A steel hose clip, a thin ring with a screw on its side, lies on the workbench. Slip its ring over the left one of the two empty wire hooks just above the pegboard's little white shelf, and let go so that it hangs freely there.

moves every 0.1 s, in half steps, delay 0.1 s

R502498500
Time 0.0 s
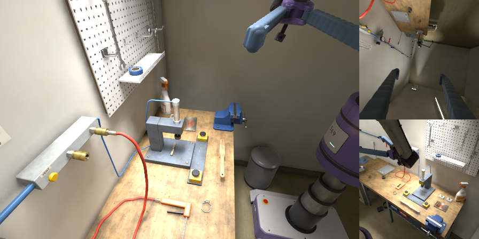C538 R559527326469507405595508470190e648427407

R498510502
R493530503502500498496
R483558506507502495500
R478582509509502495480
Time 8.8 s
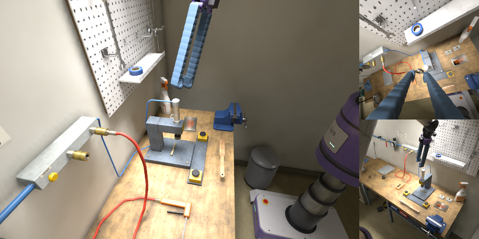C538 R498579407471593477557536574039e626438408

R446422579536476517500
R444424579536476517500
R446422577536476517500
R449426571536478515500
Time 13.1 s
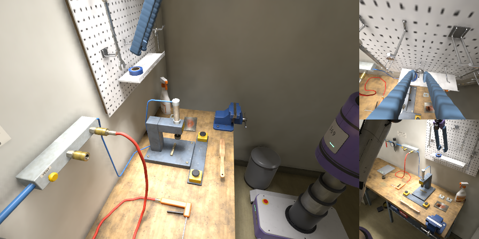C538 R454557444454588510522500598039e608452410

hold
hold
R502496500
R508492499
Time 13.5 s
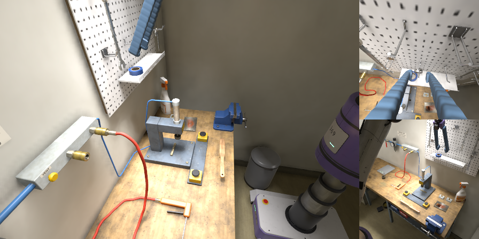C538 R454556444454588510522500598066e608452410

R523484495
R542474490
R559464486
R571464484
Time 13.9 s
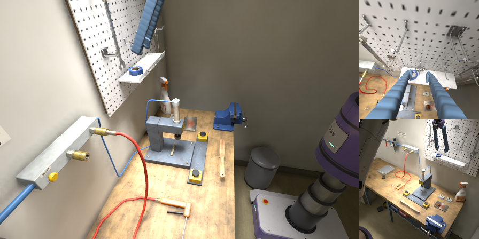C538 R458554443454588510522500598066e613448409

R575466483
R577468483
R577472483
R569476484
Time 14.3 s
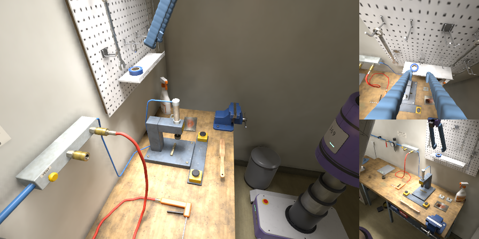C538 R474547439453588510522500598066e629436406

R552480487
R531488492
R512496498
hold
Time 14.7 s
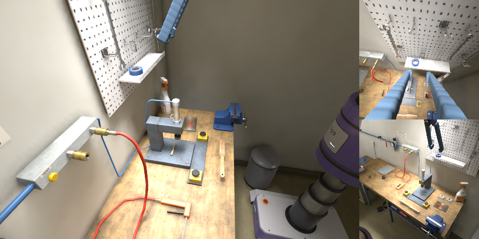C538 R486543436453588510522500598066e639430403

hold
hold
hold
hold
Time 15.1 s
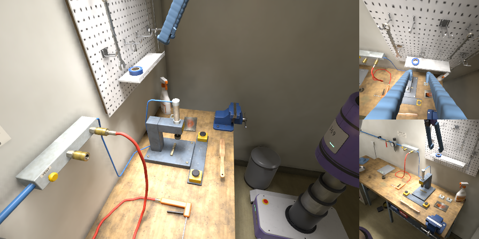C538 R486544437454588510522500598066e639431403

hold
hold
hold
hold
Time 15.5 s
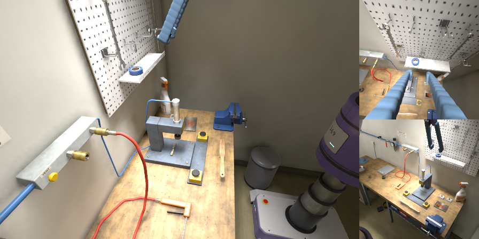C538 R486544437454588510522500598066e639431403

hold
hold
hold
hold
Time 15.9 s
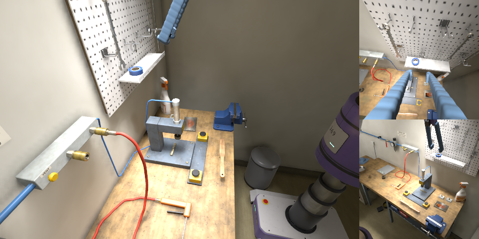C538 R486544437454588510522500598066e639431403

hold
hold
hold
hold
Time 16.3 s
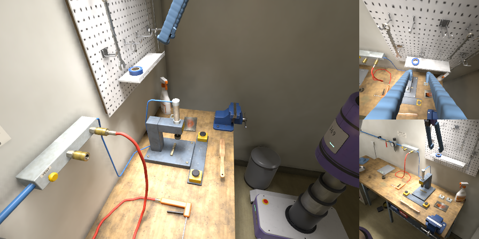C538 R486544437454588510522500598066e639431403

hold
hold
hold
hold
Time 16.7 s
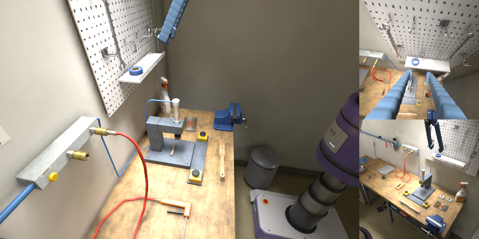C538 R486544437454588510522500598066e639431403

hold
hold
hold
hold
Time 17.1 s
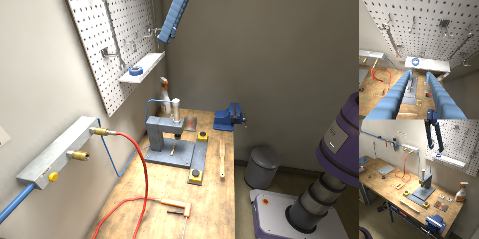C538 R486544437454588510522500598066e639431403

hold
hold
hold
hold
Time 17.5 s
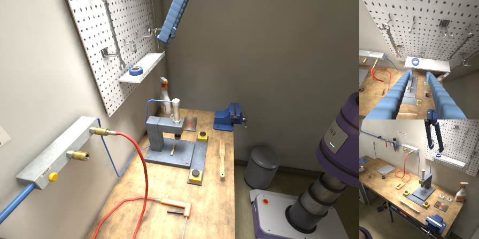C538 R486544437454588510522500598066e639431403

hold
hold
hold
hold
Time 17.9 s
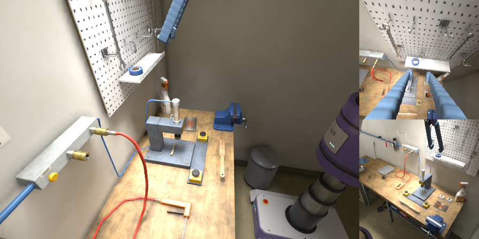C538 R486544437454588510522500598066e639431403

hold
hold
hold
hold
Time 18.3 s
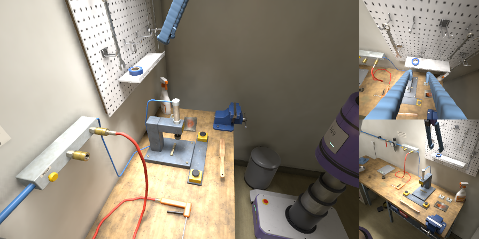C538 R486544437454588510522500598066e639431403

hold
hold
hold
hold
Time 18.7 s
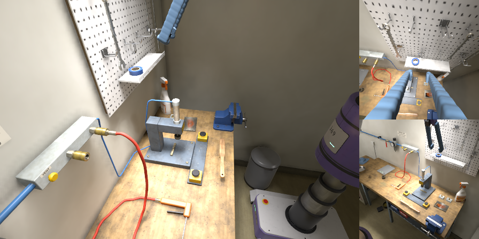C538 R486544437454588510522500598066e639431403

hold
hold
hold
hold
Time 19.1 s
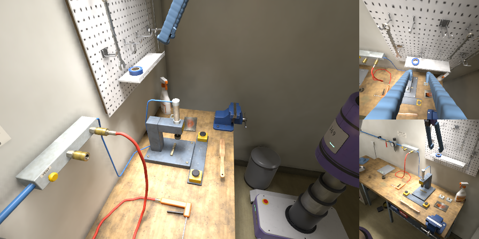C538 R486544437454588510522500598066e639431403

hold
hold
hold
hold
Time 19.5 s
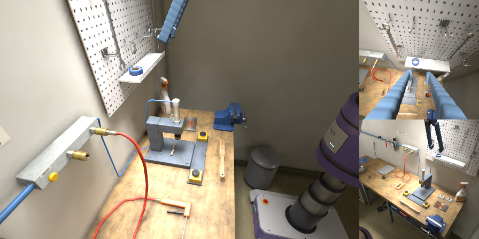C538 R486544437454588510522500598066e639431403

hold
hold
hold
hold
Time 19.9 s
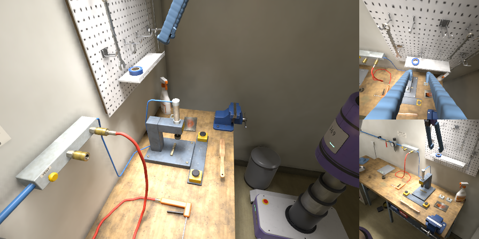C538 R486544437454588510522500598066e639431403

hold
hold
hold
hold
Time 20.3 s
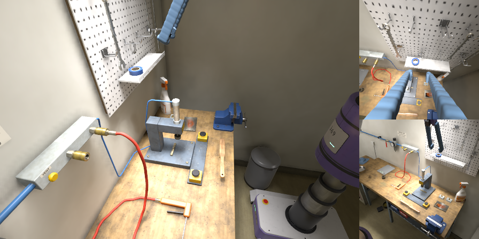C538 R486544437454588510522500598066e639431403

hold
hold
hold
hold
